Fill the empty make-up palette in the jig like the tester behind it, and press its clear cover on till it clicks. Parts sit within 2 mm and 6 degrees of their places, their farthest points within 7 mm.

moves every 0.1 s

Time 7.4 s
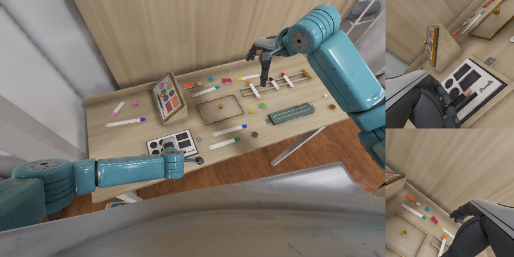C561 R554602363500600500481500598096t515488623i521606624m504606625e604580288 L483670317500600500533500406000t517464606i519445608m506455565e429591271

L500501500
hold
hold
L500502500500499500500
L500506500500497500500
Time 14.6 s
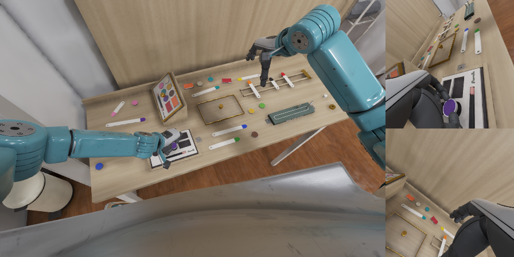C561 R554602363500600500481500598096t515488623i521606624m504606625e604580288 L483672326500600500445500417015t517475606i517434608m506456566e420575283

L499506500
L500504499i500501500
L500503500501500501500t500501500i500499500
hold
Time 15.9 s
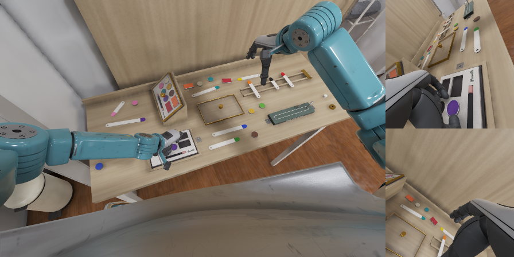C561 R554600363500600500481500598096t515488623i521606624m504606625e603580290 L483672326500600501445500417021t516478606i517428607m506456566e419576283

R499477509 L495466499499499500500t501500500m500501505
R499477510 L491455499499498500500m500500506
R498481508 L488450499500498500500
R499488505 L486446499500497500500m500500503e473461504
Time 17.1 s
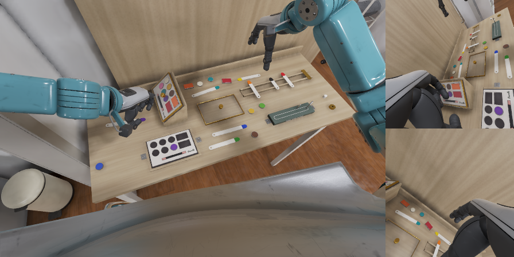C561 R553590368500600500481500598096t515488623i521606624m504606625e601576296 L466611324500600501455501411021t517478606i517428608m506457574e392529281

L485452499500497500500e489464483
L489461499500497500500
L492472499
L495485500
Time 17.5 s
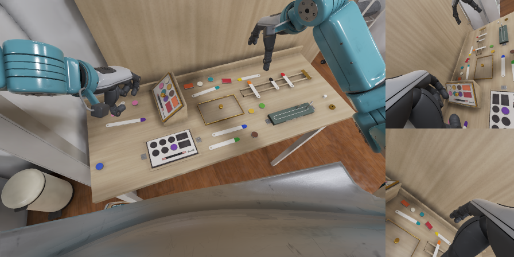C561 R553590368500600500481500598096t515488623i521606624m504606625e601576296 L460592324500600500459500409021t517478606i517428608m506457574e387517274

L498494501
hold
L500500500
hold
R500501500 L500501500
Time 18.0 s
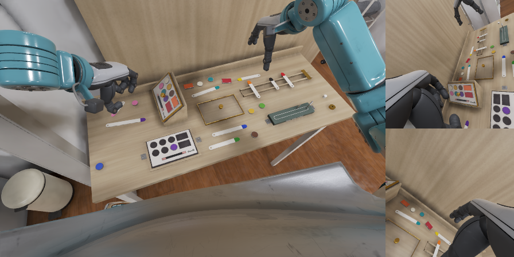C561 R553590368500600500481500598096t515488623i521606624m504606625e601576296 L460590324500600500459500409021t517478606i517428608m506457574e387516274

R500505500e500506500 L500505500e497514500
R500510500e500512501 L500511500e495527499
R499515500e500518501 L499516500e494534499
R499519501e500520501 L500519501e495536500
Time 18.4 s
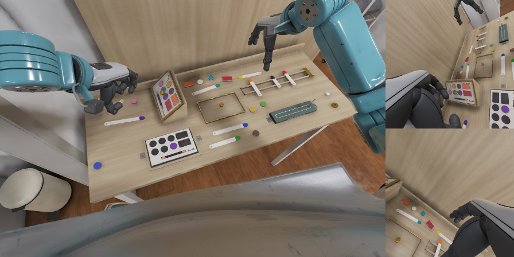C561 R553590367500600500481500598096t515488623i521606624m504606625e601575295 L460590323500600500459500409021t517478606i517428608m506457574e385520273

R500524500e500523500 L500523500e496539501
R501528500e501525498 L500527500e496541501
R501525500e501524499 L500525500e497537501
R500522501e500523501 L500523500e498533501
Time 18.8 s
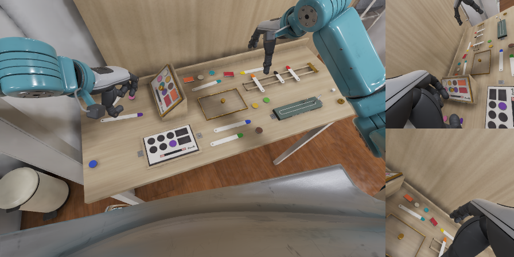C561 R554592366500600500481500598096t515488623i521606624m504606625e601576294 L460592322500600500459500409021t517478606i517428608m506457574e384527272

R500521500e500522501 L500522500e498531501
R500520500e501521501 L500521500e498530501
R500519500e501520502 L500519500e498528502
R500521500e501522502 L500520500e498529502
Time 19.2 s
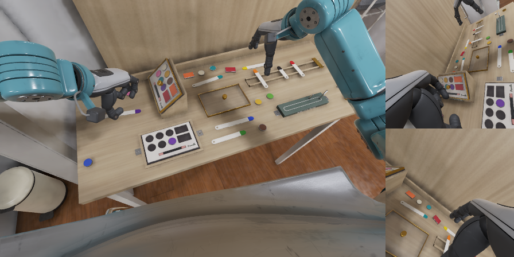C561 R554592364500600500481500598096t515488623i521606624m504606625e602576293 L461592320500600500459500409021t517478606i517428608m506457574e383531270

R500522500e500523502 L500522500499500500500e498531502
R500523500e500523501 L500524500e499532502
R500522500e501522501 L500522501e499529502
R500520500e501521502 L500520500e498527502
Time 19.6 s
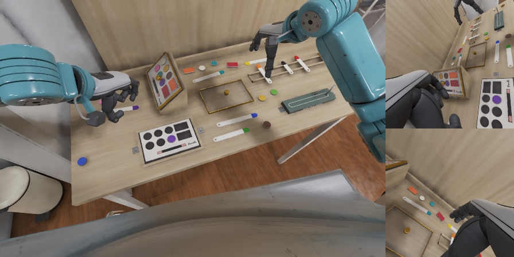C561 R554592362500600500481500598096t515488623i521606624m504606625e602577291 L461592318500600499459499409021t517478606i517428608m506457574e383535269

R500521500e501521502 L500520500e498528502
R500520500e501521502 L500520500e498528502
R500521500e501521502 L500521500e498529502
R500519500e501521503 L500519500e498528503
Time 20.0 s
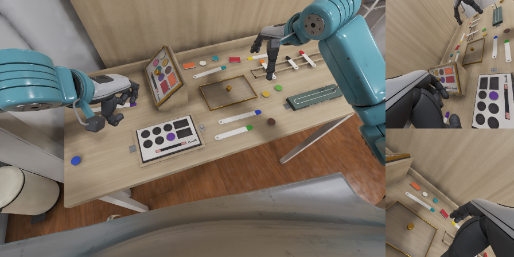C561 R555592360500600500481500598096t515488623i521606624m504606625e603577290 L461592316500600499459499409021t517478606i517428608m506457574e382538268

R500520500e501522503 L500520500e499530503
R500521501e501523503 L500522500e499531503
R500522500e501523503 L500522500e499531503
R500522500e501523502 L500522500e499533503
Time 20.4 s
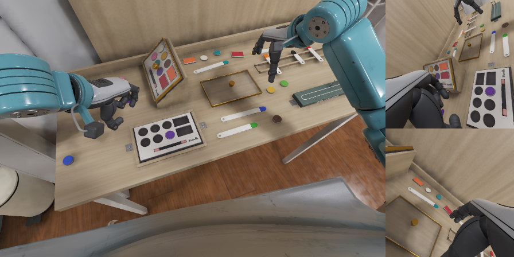C561 R555591357500600500481500598096t515488623i521606624m504606625e604578288 L462591313500600499459499409021t517478606i517428608m506457574e382542266

R500521500e501522502 L500521500e499533503
R500520500e502521503 L500520500e499532503
R500516499e502520505 L500516500e499531504
R500511499e501517505 L500512500e500527504
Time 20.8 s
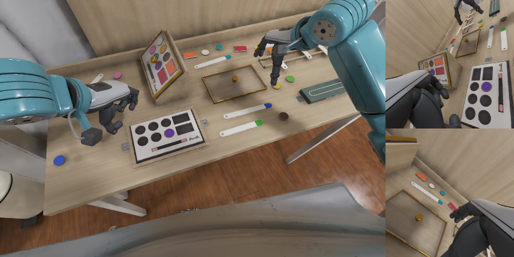C561 R556590353500600500481500598096t515488623i521606624m504606625e606577286 L463590310500600499459500409021t517478606i517428608m506457574e383546264

R500506500e501510503 L500507499e501520502
L500502499501500500500e502510500
Le501504499
R500501500
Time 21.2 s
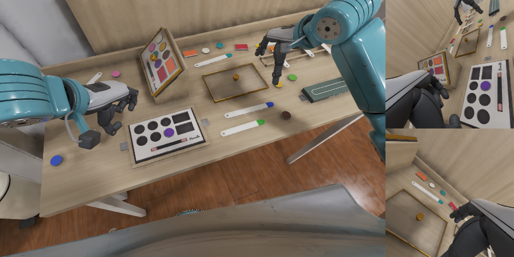C561 R556589353500600500481500598096t515488623i521606624m504606625e606578286 L463589309500600500459500409021t517478606i517428608m506457574e383550264

hold
R500501500
Re504496499
Re513486500
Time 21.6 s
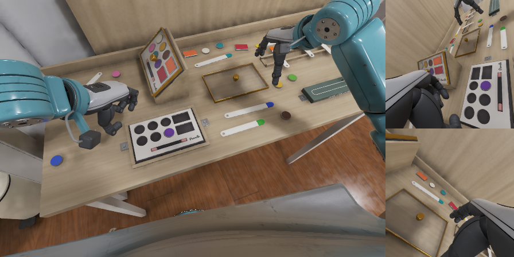C561 R556589353500600500481500598096t515488623i521606624m504606625e607577286 L463589309500600500459500409021t517478606i517428608m506457574e383550264

Re520477501
R500500500e521473502
Re519473502
Re516474501
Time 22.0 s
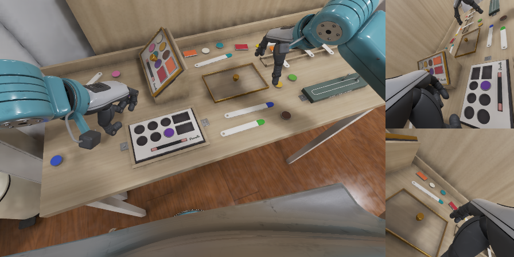C561 R556589353501600500481500598096t515488623i521606624m504606625e615567287 L463589309500600500459500409021t517478606i517428608m506457574e383550264

hold
hold
hold
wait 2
Ri499500500m500493500
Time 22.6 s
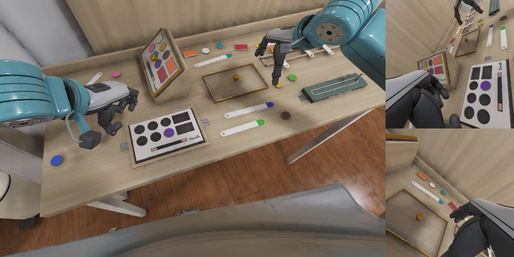C561 R556589353500600500481500598096t515488623i521606624m504606625e617563287 L463590309500600500459500409021t517478606i517428608m506457574e383550264

Ri497500500m500467494
Ri495500500m501445473
Ri495500500m502449457
Rm502472461
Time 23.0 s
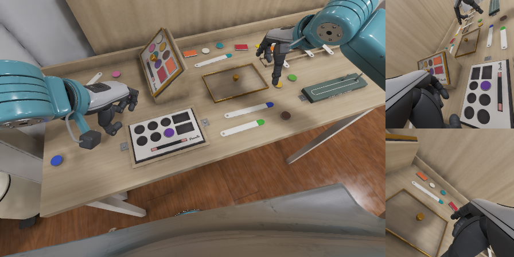C561 R556589353500600500481500598075t515488623i517605624m505552600e617563287 L463590309500600500459500409021t517478606i517428608m506457574e383550264

Rm501491478
Rm501497491
Rm500499494
Rm500500496
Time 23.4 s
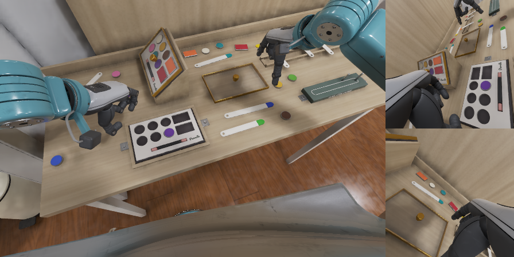C561 R556589353500600500481500598071t515488623i515605624m506543578e617563287 L463590309500600500459500409021t517478606i517428608m506457574e383550264

R503502501t500505502i500489502 L497498501
R507505502t500511501i500484500 L492495502
R510508503t500511501i500484497 L485490504
R511509503t500511500i500488490 L477486507
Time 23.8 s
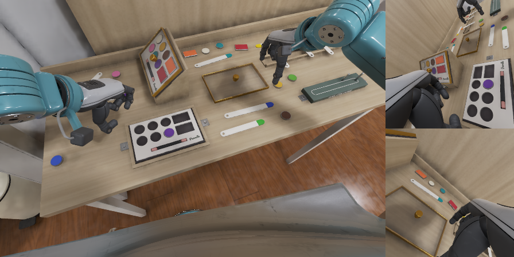C561 R558591354500600500481500598054t515497624i515589624m506543575e618563285 L459587310500600500459500409021t517478606i517428608m506457574e381548261

R511509503t500510495i501489483 L469482509
R512509503t500511489i501490487 L463479510
R512509503t500512483i500497492 L463478510
R512509503t500510486i500497498 L466480509
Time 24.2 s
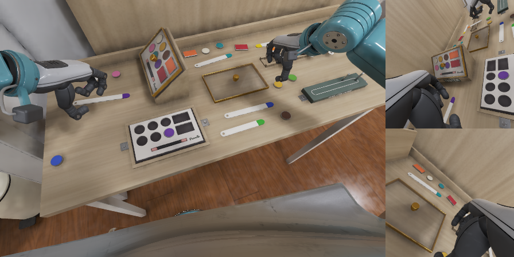C561 R563595355500600500481500598033t516512614i516577608m506543575e621562282 L445579314500600500459500409021t517478606i517428608m506457574e375542252

R512510504t500506497i501496499 L473484507
R511510504t500509503i502487497m500500497 L480488505
R511510503t500502498i500499500m500500499 L488493503
R511510503t500504496i500496499m500500499 L495497502
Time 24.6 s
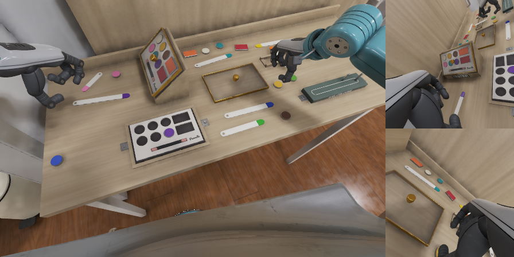C561 R568599356500600500481500598020t516521610i517568606m506543573e623561280 L436574316500600500459500409021t517478606i517428608m506457574e372539246

R511510503t501511493i501492497m500500497
R511511503t500497499i499504501m500500501
R510511503t501496500i499507502
R509512502t500493501e504497496
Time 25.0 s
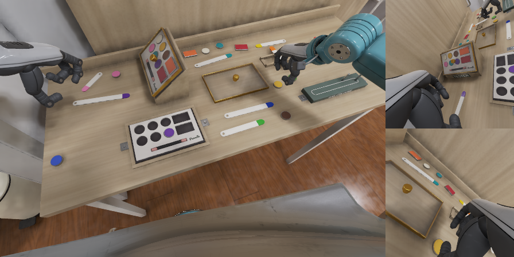C561 R573604358500600500480500598020t516522606i517571607m506543573e624561278 L436573316500600500459500409021t517478606i517428608m506457574e372539246

R507512502
R504513501
R501511501
R500506500
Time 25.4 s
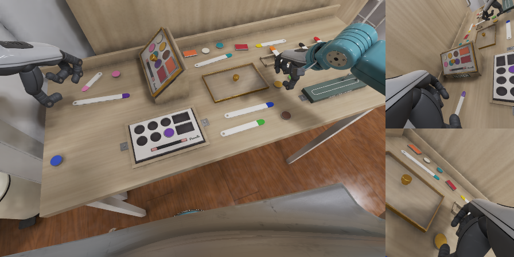C561 R575608358500600500481500598024t516520606i517574607m506543574e624561277 L436573316500600500459500409021t517478606i517428608m506457574e372539246

R500501500
hold
hold
R500505499
R501510498500500501500
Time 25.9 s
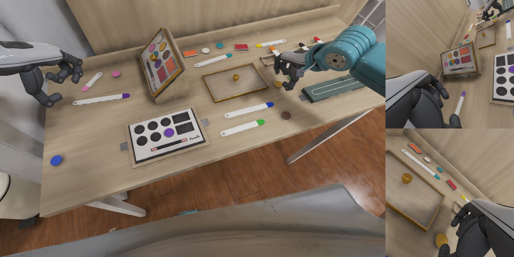C561 R575610358500600500481500598024t516520606i517574607m506543574e624561276 L436573316500600500459500409021t517478606i517428608m506457574e372539246

R501513498
R500512499t500502500i500497500
R499510500t500504500i500495500
R500507500
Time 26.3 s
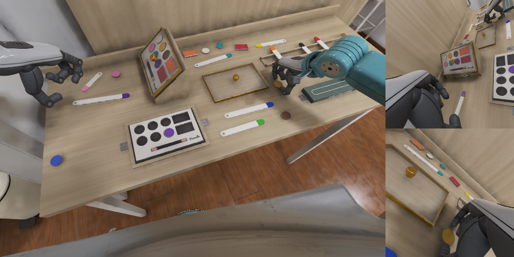C561 R575614357499600500481500598022t516520606i517573607m506543574e624562276 L436573316500600500459500409021t517478606i517428608m506457574e372539246

Rt501503500i501495500
Rt501503500i501495500
R500501500
hold
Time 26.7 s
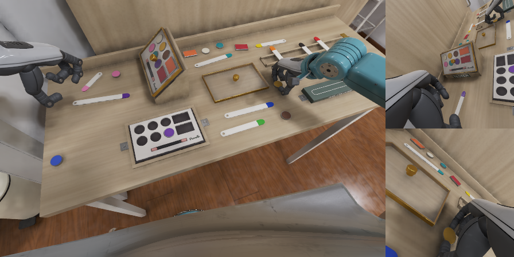C561 R575615358499600500481500598015t517524606i518566607m506543574e624563275 L436573316500600500459500409021t517478606i517428608m506457574e372539246

Rt500500499
Rt500502499i500497499m500500497
R500500499t500504498i501495498
R500494499t500504499m500500497
R499487499t500505499i501494498m500500497
R493478497m500500497
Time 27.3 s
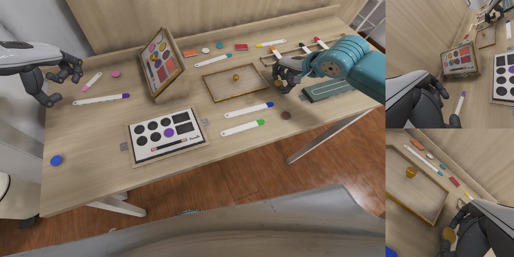C561 R575613357499600500481500598014t517526606i518566607m506543570e624562275 L436573316500600500459500409021t517478606i517428608m506457574e372539246

R484474492m500500497
R470477483m500500497
R458485476
R452492473m500500497
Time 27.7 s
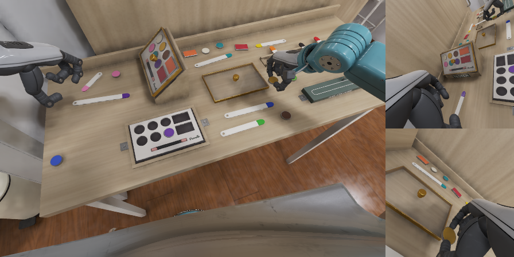C561 R563604351500600500481500598014t517526607i518566608m506544567e623563278 L436573316500600500459500409021t517478606i517428608m506457574e372539246

R451497472
R450500471
R450501471m500501498
R450500472
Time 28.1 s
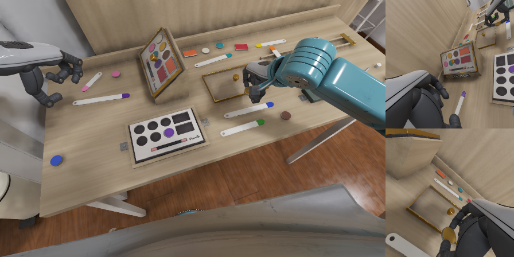C561 R545603340500600500481500598014t517526607i518566608m506544564e611574284 L436573316500600500459500409021t517478606i517428608m506457574e372539246

R450500472e459524518
R450500471e455522518
R450500471e451520516
R450500472
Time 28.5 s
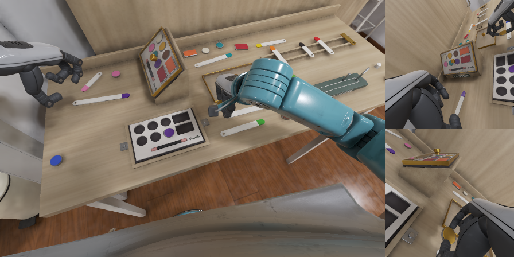C561 R524603328500600500481500598014t517526607i518566608m506545563e593584291 L436573316500600500459500409021t517478606i517428608m506457574e372539246

R449500473
R448500477
R447501481
R445500489
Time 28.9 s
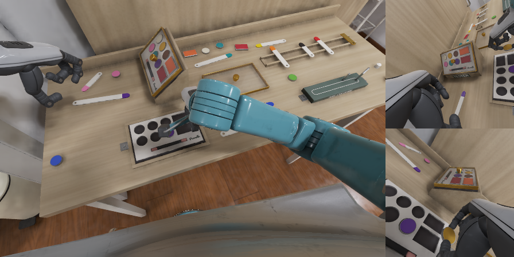C561 R499603317500600500481500598014t517526607i518566608m506545563e569589294 L436573316500600500459500409021t517478606i517428608m506457574e372539246

R445501495e447495505
R448504502
R455509505
R471514504
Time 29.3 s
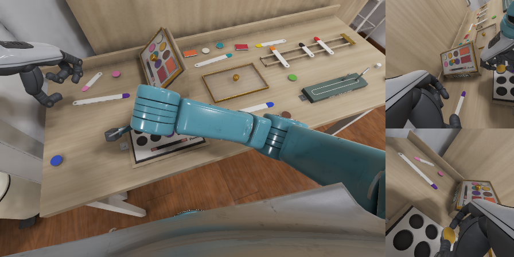C561 R480604316500600500481500598014t517526607i518566608m506545563e549587295 L436573316500600500459500409021t517478606i517428608m506457574e372539246

R487516503
R497512501
R500505501500500500500
R500501500
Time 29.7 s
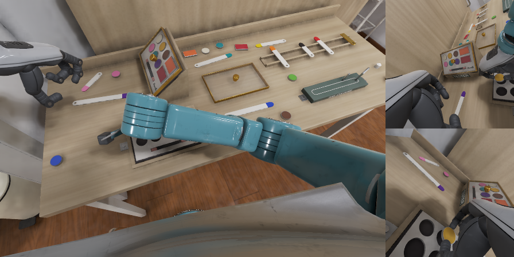C561 R474609317500600500481500598014t517526607i518566608m506545563e547588294 L436573316500600500459500409021t517478606i517428608m506457574e372539246

hold
hold
R500503500
R500507500
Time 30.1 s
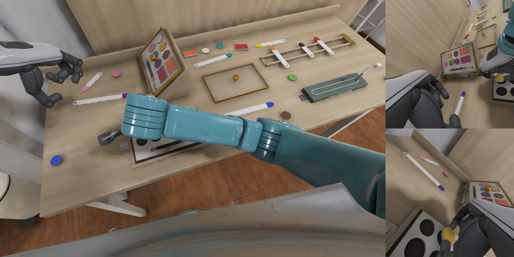C561 R474610317500600500481500598014t517526607i518566608m506545563e547588294 L436573316500600500459500409021t517478606i517428608m506457574e372539246

R500508499
R500506500t500503498i501495498
R500503500t500501499i500498499
R500502500t500499500i500501500
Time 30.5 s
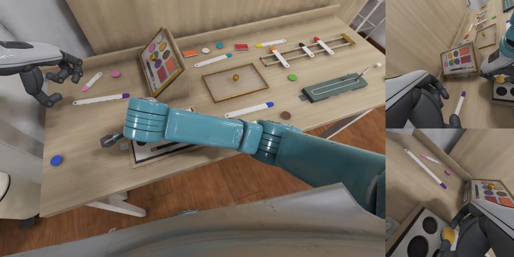C561 R474612317500600500481500598014t518526607i518566608m506545563e548589293 L436573316500600500459500409021t517478606i517428608m506457574e372539246

Rt500498500i500501500
Rt500497500i500502500
Rt500497500i500503500
Rt499496500i499504500
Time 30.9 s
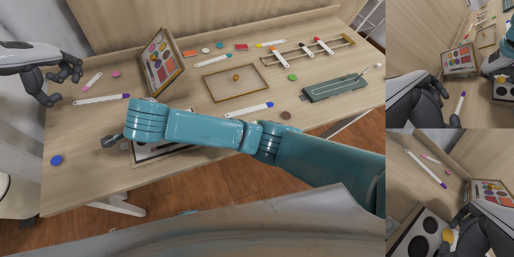C561 R474613317500600500481500598019t518523607i518569607m506545563e548589293 L436573316500600500459500409021t517478606i517428608m506457574e372539246

Rt499498500i499504500
Ri499503500
Ri500503500
R500495500
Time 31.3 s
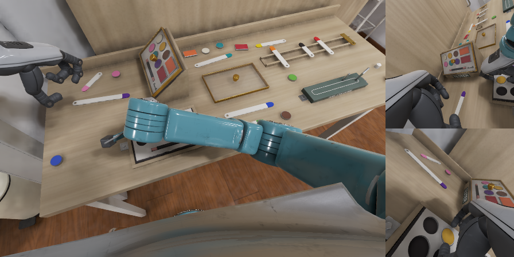C561 R474613317500600500481500598022t517521607i517573607m506545563e548589293 L436573316500600500459500409021t517478606i517428608m506457574e372539246

R500488500t500499500i500503500m500500501
R505478501500499500500t500498500m500499505
R513469502500497500500m500498507e506490512
R527470503500494500500m500499507e522490516
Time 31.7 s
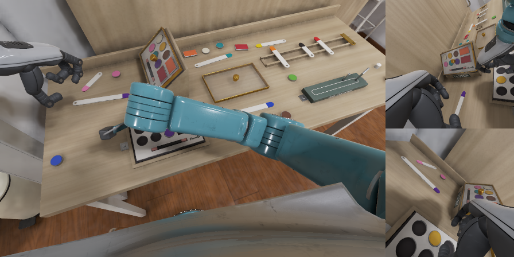C561 R477602318500600500478500597024t517519607i517575607m506543569e548587296 L436573316500600500459500409021t517478606i517428608m506457574e372539246

R543478504500490500500i500499500m500500506e545488519
R553490505500488500500m500501504e562491513
R557498506499487500500e569494502
R557503505499487499500e572494491
